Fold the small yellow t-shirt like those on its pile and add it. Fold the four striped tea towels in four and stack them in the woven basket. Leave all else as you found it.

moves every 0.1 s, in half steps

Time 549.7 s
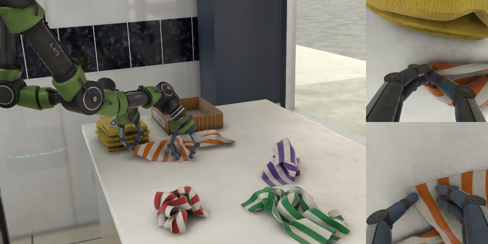C518 R494659638501600501402501521029t500476645i512522646m488522647e421585576 L445652651505600502590494544000t500508645i512496646m488495647e340595648

hold
Rm500501500
hold
hold
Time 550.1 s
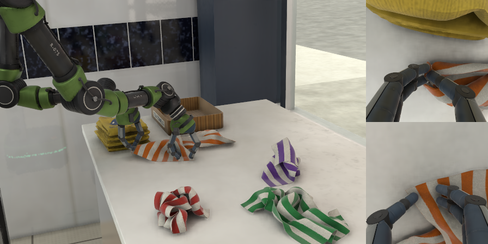C518 R494659638501600500402501521029t500476645i512523647m488523647e422585576 L445652651505600502590494544000t500508645i512496646m488495647e340595648

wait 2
R498500499
R498504499
hold
R498506499
hold
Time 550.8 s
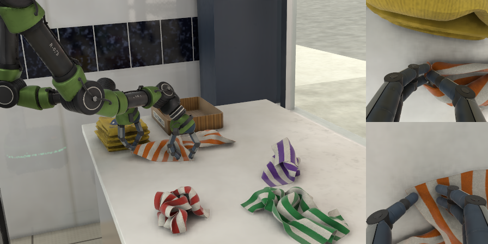C518 R494659638501600500402501521029t500476645i512522646m488523646e421585576 L445652651505600502590494544000t500508645i512496646m488495647e340595648

hold
Ri500502501
R499504496
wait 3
Rt500505500i500497501m500496500
hold
